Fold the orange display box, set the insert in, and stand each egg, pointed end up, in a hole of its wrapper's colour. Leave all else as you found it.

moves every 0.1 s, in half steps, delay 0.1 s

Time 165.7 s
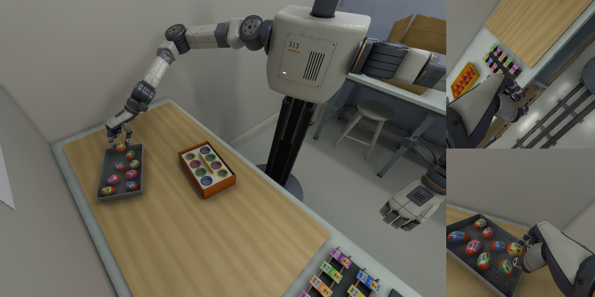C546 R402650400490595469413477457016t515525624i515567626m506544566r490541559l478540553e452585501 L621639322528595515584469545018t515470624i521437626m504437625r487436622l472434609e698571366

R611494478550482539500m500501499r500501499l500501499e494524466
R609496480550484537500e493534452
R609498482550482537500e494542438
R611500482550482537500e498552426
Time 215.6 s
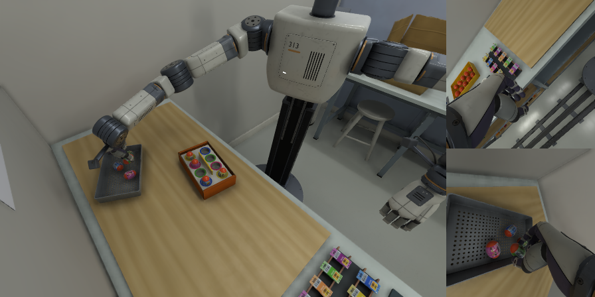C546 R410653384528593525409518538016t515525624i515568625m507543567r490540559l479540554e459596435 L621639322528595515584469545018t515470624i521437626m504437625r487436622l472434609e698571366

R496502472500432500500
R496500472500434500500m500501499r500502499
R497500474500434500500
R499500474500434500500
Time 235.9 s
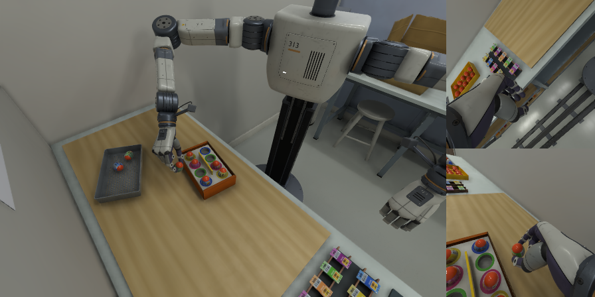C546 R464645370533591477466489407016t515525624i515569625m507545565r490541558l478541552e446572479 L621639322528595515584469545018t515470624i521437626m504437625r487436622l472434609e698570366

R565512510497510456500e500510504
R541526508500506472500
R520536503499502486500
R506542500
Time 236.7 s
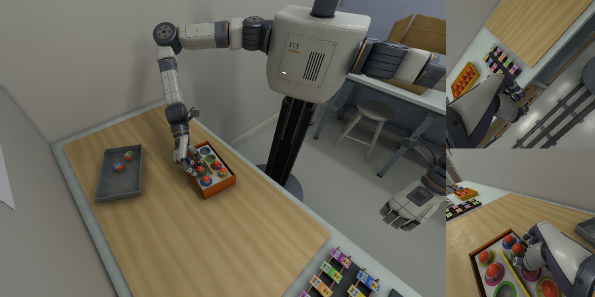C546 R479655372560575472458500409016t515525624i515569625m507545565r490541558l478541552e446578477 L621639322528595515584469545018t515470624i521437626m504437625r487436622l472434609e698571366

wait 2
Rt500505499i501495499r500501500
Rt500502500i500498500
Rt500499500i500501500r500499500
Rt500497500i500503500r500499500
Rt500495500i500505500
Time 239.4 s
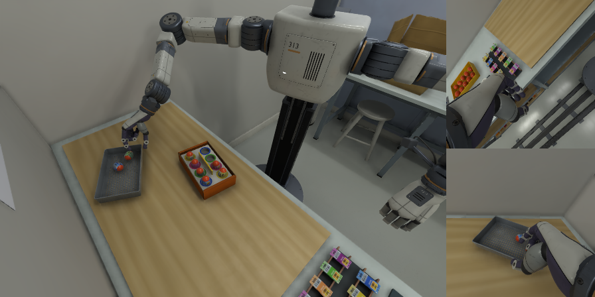C546 R417646394502589455402493481026t515518625i515575626m507543574r490540566l479539559e449574497 L621639322528595515584469545018t515470624i521437626m504437625r487436622l472434609e698571366

R446524529497526514500
R467516518498516508500
R486506507
hold
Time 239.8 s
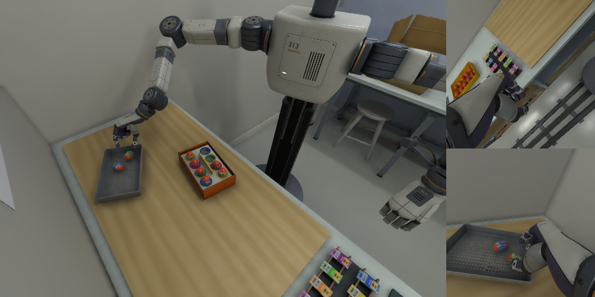C546 R404652401485588454401483500026t515518625i515575626m507543574r490540566l479539559e449577496 L621639322528595515584469545018t515470624i521437626m504437625r487436622l472434609e698571366

hold
hold
R500518500
R500534502
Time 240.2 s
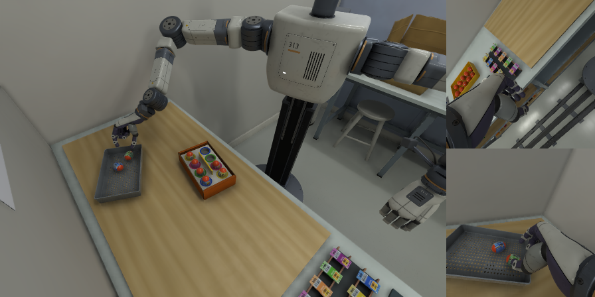C546 R403652401484588455401483501026t515518625i515575626m507543574r490540566l479539559e449577495 L621639322528595515584469545018t515470624i521437626m504437625r487436622l472434609e698571366

R498544504e495506478
R498542502e495506478
R498540500e497512482
R498540504t500506500i500494500
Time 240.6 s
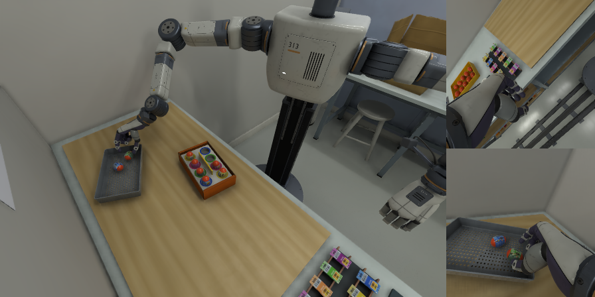C546 R403661401484588455401483501026t515518625i515575626m507543574r490540566l479539559e448578492 L621639322528595515584469545018t515470624i521437626m504437625r487436622l472434609e698571366

R500524502t500511500
R500508500t500505500i500494500
Rt500505500i500494500
Rt500502499i500496499
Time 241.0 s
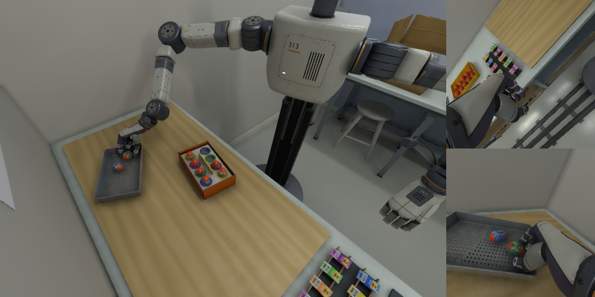C546 R403665402484588455401483501017t515525625i515570626m507543574r490540566l479539559e448580490 L621639322528595515584469545018t515470624i521437626m504437625r487436622l472434609e698571366

Rt501506499i501494499m500500498r500501498l500500498
Rm500500497r500500497
Rt501507499i501494499m500500497l501500497
R500494500m500500497r500500497
R500464500i500493498m500500497l500501498
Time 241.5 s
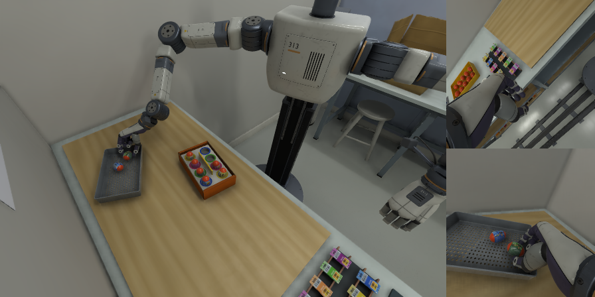C546 R403665402484588455401483501015t515526625i515568626m507543572r490540563l479539557e448580490 L621639322528595515584469545018t515470624i521437626m504437625r487436622l472434609e698571366

R502432500500498502500m500500497r500501498l500501498
R516426499503492510500t500507498m500500497r499501498
R530438496505484520500l500501498
R550458493508472530500t500508498i501493499m500501498r499501498
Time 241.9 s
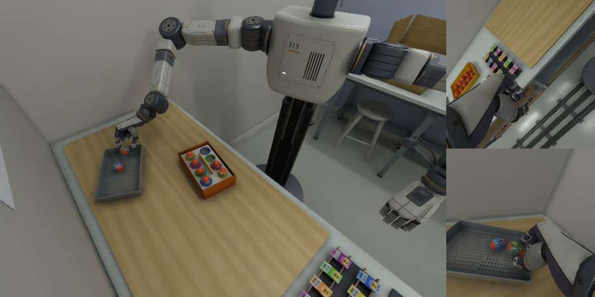C546 R404654402483588455402480499015t515526625i515568625m507543568r490541561l479540555e449577495 L621639322528595515584469545018t515470624i521437626m504437625r487436622l472434609e698571366

R562476492510462539500r500501498
R570486492511458543500t500509498i501492498m500501498
R572486492511458545500l500500499
R572486492511458545500r500501499
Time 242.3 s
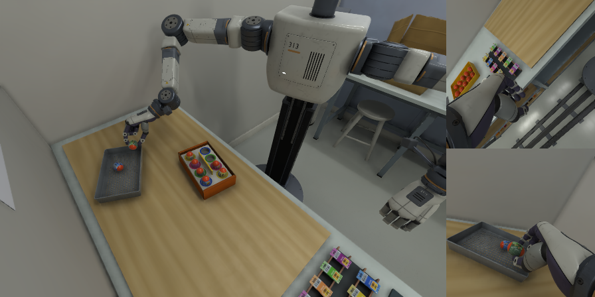C546 R415647400471585455414457474015t515526624i515568626m507544566r490542559l478541553e451576500 L621639322528595515584469545018t515470624i521437626m504437625r487436622l472434609e698571366

R572486492513456545500t501508499
R572486492513456545500
R570486492511458545500
R570488492511456543500
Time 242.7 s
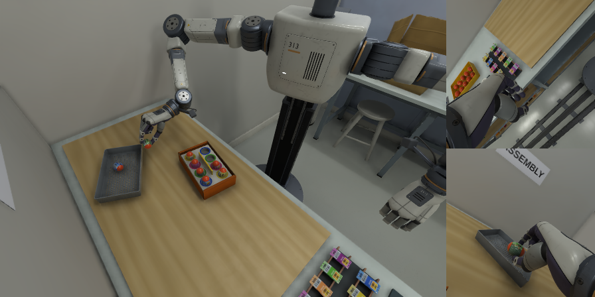C546 R430644399458577452444436446015t515526625i515568625m507545565r490543558l478541552e452577504 L621639322528595515584469545018t515470624i521437626m504437625r487436622l472434609e698571366

R570488492511456543500
R568490494511456545500
R568494494511456545500
R568502494511458545500e498496500
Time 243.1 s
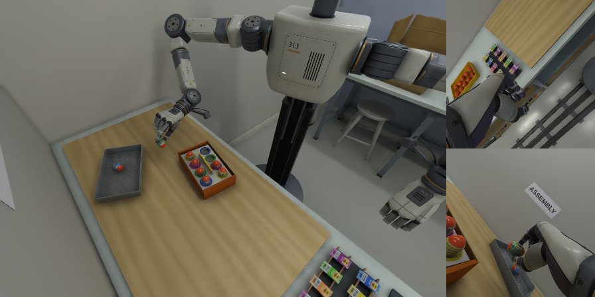C546 R444641397451566443486430430015t515526625i515568625m507545565r490543558l478541552e453577506 L621639322528595515584469545018t515470624i521437626m504437625r487436622l472434609e698571366

R568506494511458545500
R568508492511456545500
R566510494513456543500
R566510494513458543500
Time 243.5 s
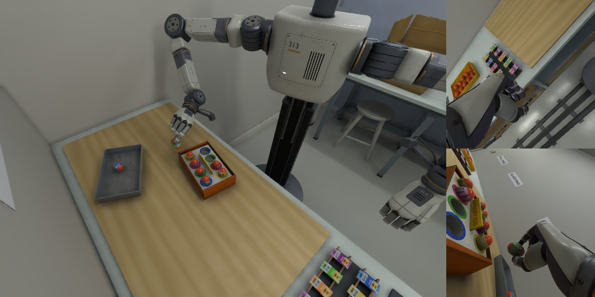C546 R458641395450555433531439427015t515526625i515568625m507545565r490543558l478541552e453577506 L621639322528595515584469545018t515470624i521437626m504437625r487436622l472434609e698571366

R566508494511458545500
R568508492511456545500
R566508492513456543500
R564508492513458543500
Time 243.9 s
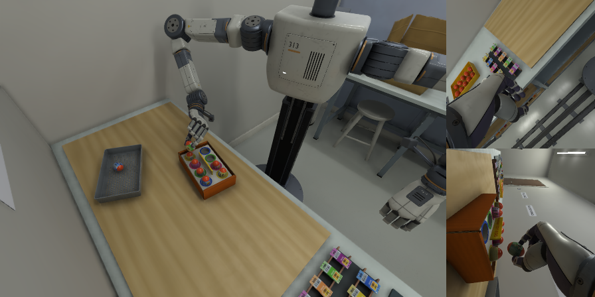C546 R472643394456545422569461438015t515526625i515568625m507545565r490543558l478541552e453577505 L621639322528595515584469545018t515470624i521437626m504437625r487436622l472434609e698571366

R564508492513458543500
R556512493510462539500
R544520495508470532500
R526530497505482518500t500509498e490508473
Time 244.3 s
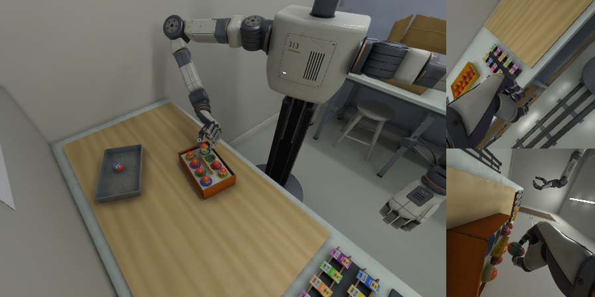C546 R486644392466540415591491460015t515526625i515568625m507545565r490543558l478541552e452578503 L621639322528595515584469545018t515470624i521437626m504437625r487436622l472434609e698571366

R512538499502492506500e490508471
R502540500
R502540500500500500500
R502526500
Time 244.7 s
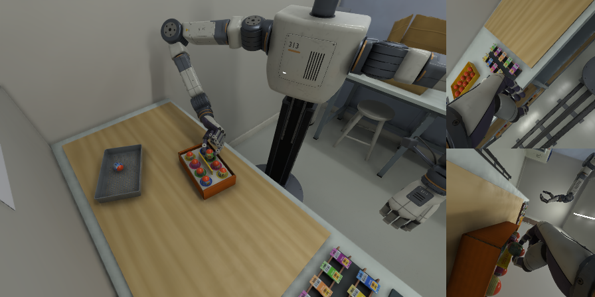C546 R489651391471539413595500468015t514526625i515568625m507545565r490543558l478541552e450580497 L621639322528595515584469545018t515470624i521437626m504437625r487436622l472434609e698571366

R500510500
hold
hold
hold
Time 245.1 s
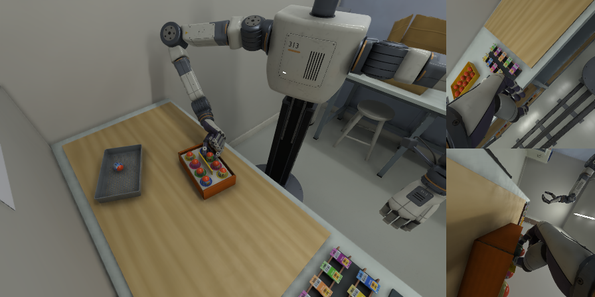C546 R489655391470539413595500468015t514526625i515568625m507545565r490543558l478541552e450581495 L621639322528595515584469545018t515470624i521437626m504437625r487436622l472434609e698571366

hold
hold
Rt500504499i501496499
Rt499500500i500499500
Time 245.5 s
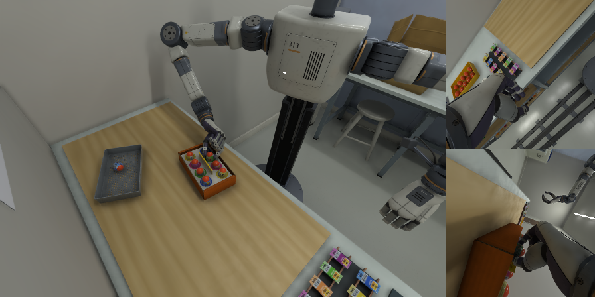C546 R489655391470539413595500468015t514526625i515568625m507545565r490543558l478541552e450581495 L621639322528595515584469545018t515470624i521437626m504437625r487436622l472434609e698571366

Rt500498500i500502500
Rt500496500i500504500
Rt501492500i500507500m500499502r500500502l500500502
Rt501494500m500499505l500500503
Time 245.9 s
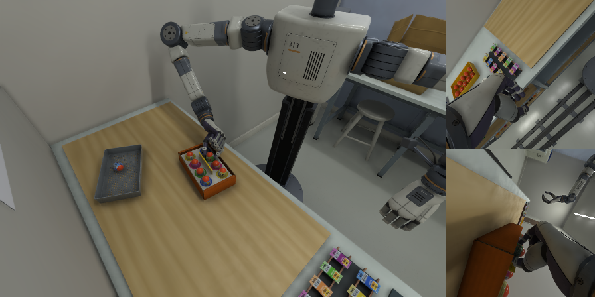C546 R489655391470539413595500468019t514524625i515570625m507545565r490543558l478541552e450581495 L621639322528595515584469545018t515470624i521437626m504437625r487436622l472434609e698571366

Ri500502500m500500506r500497504l500500503
Rm499500506r500498504l501498503
R500484500t500500499m499500504r500500503l501498503
R498456500t500501500m500500503r500501503l501499503
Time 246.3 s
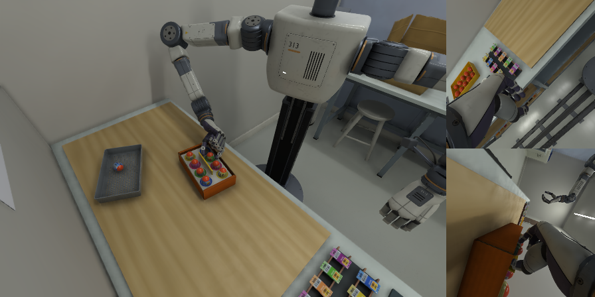C546 R489655391470539413595500468026t515518625i515575625m507544571r490540562l478540556e450581495 L621639322528595515584469545018t515470624i521437626m504437625r487436622l472434609e698571366

R490440499502508500500m500500502r500500502
R478444497504520498500r500499503l500500502
R466460496506532494500r500499501
R456478495506538494500r500500501
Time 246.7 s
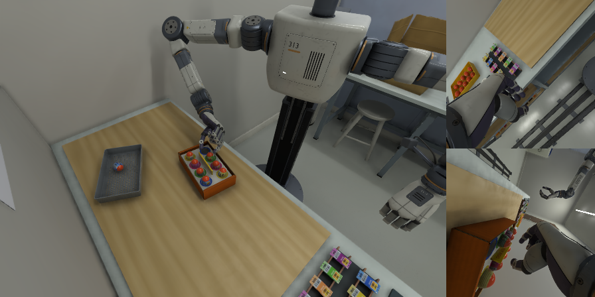C546 R487645391465540415592500462025t515519625i515575625m506544574r490541565l479539559e451578501 L621639322528595515584469545018t515470624i521437626m504437625r487436622l472434609e698571366

R452490493508542494500
R443494491510548493500
R433492490512556491500
R427492490513560489500e486490459
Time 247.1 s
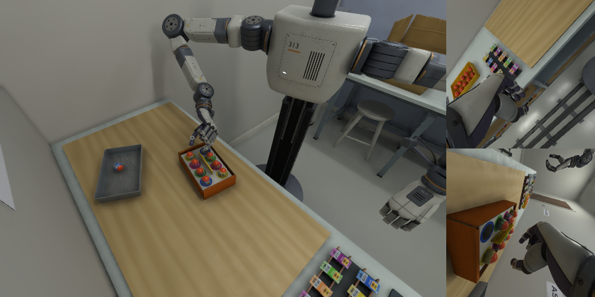C546 R476641390444546431577498436025t515519625i515575625m506543574r490541566l478539560e451576501 L621639322528595515584469545018t515470624i521437626m504437625r487436622l472434609e698571366

R423492490513562487500e485490453
R421494489511560481500
R421498489510556473500
R419498489508552465500
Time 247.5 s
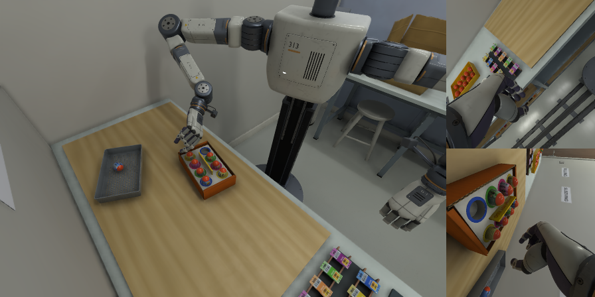C546 R459640389427558464543499410025t515519625i515575625m506543574r490541566l478539560e448575493 L621639322528595515584469545018t515470624i521437626m504437625r487436622l472434609e698571366

R415498489506550460500
R415502491504548458500
R415504491503548456500
R415504491501544456500
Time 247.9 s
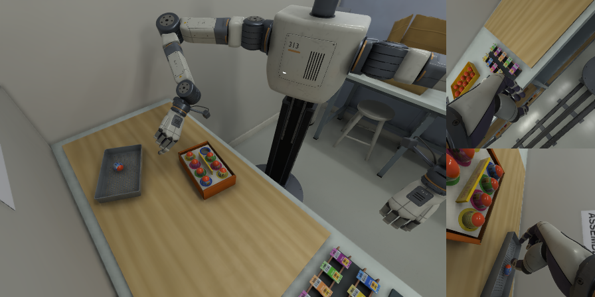C546 R442641388437578493507497400025t515519625i515575625m506543574r490541566l478539560e447572489 L621639322528595515584469545018t515470624i521437626m504437625r487436622l472434609e698571366

R415504491497542456500e495486482
R416510497489538455500e496488492
R420516501479530453500
R420518503471526454500
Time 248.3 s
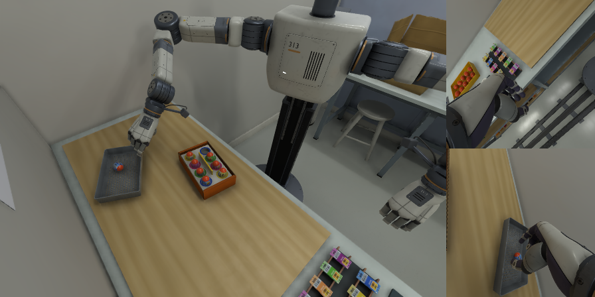C546 R426643387466594506476498403025t515519625i515575625m506543574r490541566l478539560e447569486 L621639322528595515584469545018t515470624i521437626m504437625r487436622l472434609e698571366

R424518504467524456500
R428518504468522458500
R432518504468520460500e502536500
R438518502470518464500e504554500
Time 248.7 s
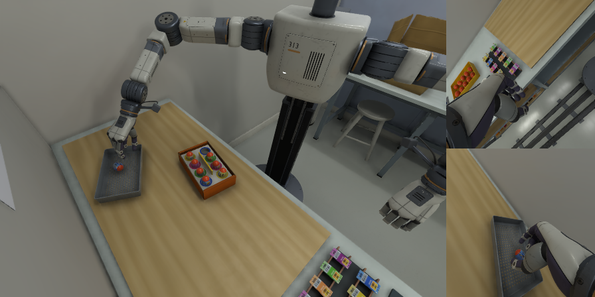C546 R411647387497599488458488410025t515519625i515575625m506543574r490541566l478539560e447571487 L621639322528595515584469545018t515470624i521437626m504437625r487436622l472434609e698571366

R440520503472518464500e506566492
R440520503470518464500e507562484
R454516503476514473500
R472508502485510483500
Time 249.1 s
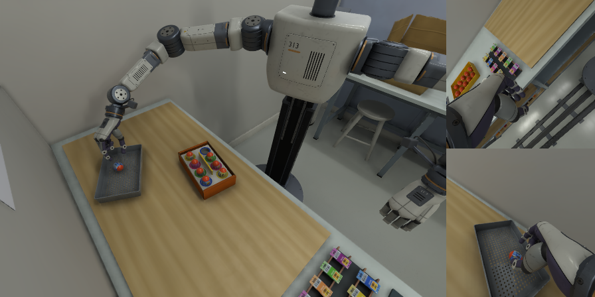C546 R399651387520592467443484420025t515519625i515575625m506543574r490541566l478539560e448583485 L621639322528595515584469545018t515470624i521437626m504437625r487436622l472434609e698571366

R488502499492506492500
hold
hold
hold
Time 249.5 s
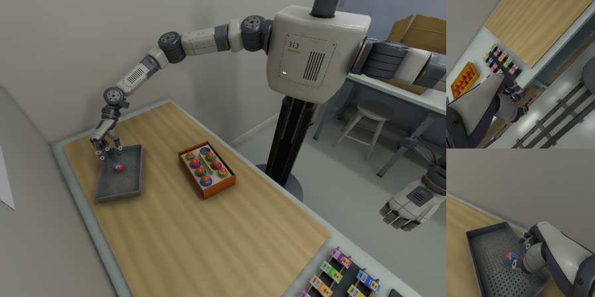C546 R395652387525588459437483424025t515519625i515575625m506543574r490541566l478539560e448587483 L621639322528595515584469545018t515470624i521437626m504437625r487436622l472434609e698571366

R500516498
R500532498
R502542498
R500542498
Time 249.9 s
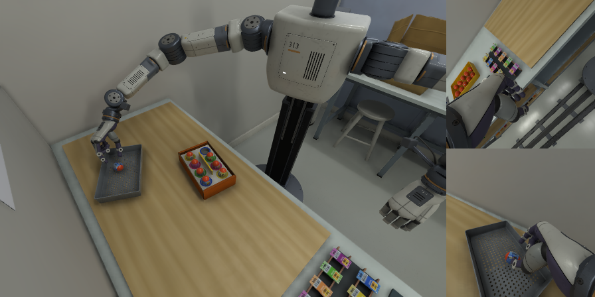C546 R395655386525588459437482424025t515519625i515575625m506543574r490541566l478539560e448589482 L621639322528595515584469545018t515470624i521437626m504437625r487436622l472434609e698571366

R502542498
R500540500t500506500i500494500
R500526500i500490500
Rt500506500i500495500
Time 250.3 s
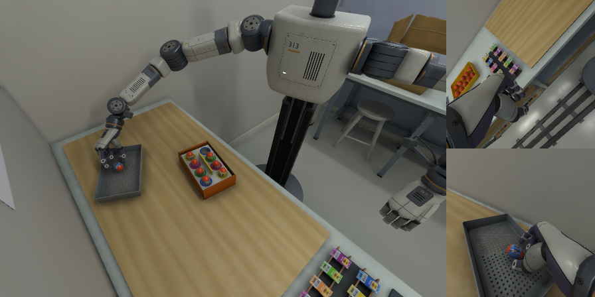C546 R395664386525588459437483424024t515520625i515574625m506543574r490541566l478539560e450595478 L621639322528595515584469545018t515470624i521437626m504437625r487436622l472434609e698571366

Rt500505500i500495500
Rt500503499
Rt500505499i501494499m500500498r500500498l501500498
Rm500500497r500500497
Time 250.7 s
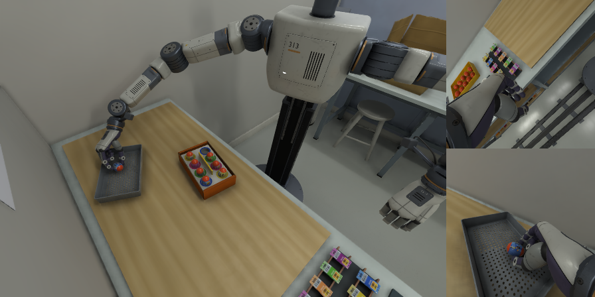C546 R395665386525588459437482424016t515525625i515569626m506543574r490541566l478539560e450596478 L621639322528595515584469545018t515470624i521437626m504437625r487436622l472434609e698571366

Rt500507499i501492498m500500497l501500497
R500494500m500500497r500500497
R502462500m500500497r500500497l500500498
R504432500500498502500m500500497l500500498
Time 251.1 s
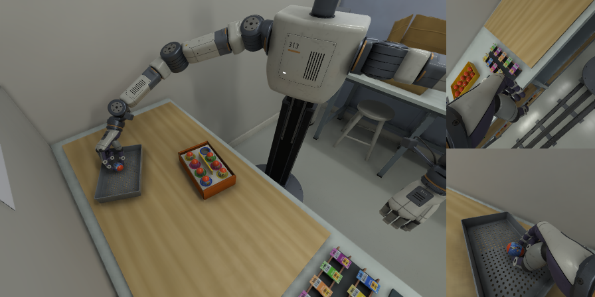C546 R395665386525588459437482424015t515525625i515567625m506544571r490540563l479539557e450596478 L621639322528595515584469545018t515470624i521437626m504437625r487436622l472434609e698571366

R518426503497490510500t501507498m500500497r500501498l500501498
R538442506493482518500t501508498
R559466511490474531500r500501498l500501499
R575482514486466541500m500501499l500501499
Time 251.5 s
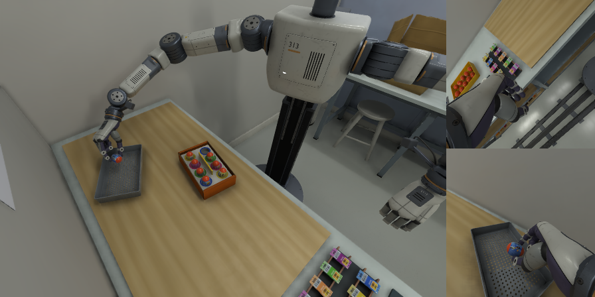C546 R399651387521589459444477421015t515525624i515567625m506544567r490541560l479540555e449588487 L621639322528595515584469545018t515470624i521437626m504437625r487436622l472434609e698571366

R585492515485462547500i501492498m500501499l500501499
R587494515485462547500t501508498m500501498r499501499l500501499
R587496515485460549500r499501499l500500499
R585496515485460549500
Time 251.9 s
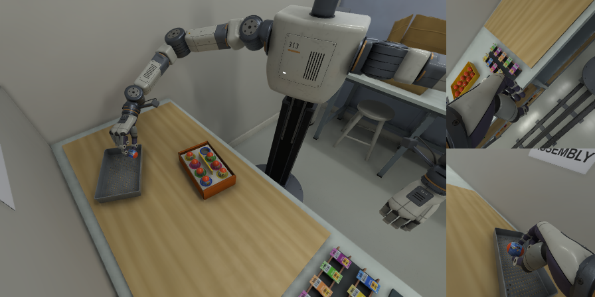C546 R415649389504588453476455414016t515525624i515567625m506545566r490542559l478541553e453588500 L621639322528595515584469545018t515470624i521437626m504437625r487436622l472434609e698571366

R583498515485460547500
R583496515485460547500
R583496515485460547500e536542542
R583498517485462547500e544556542
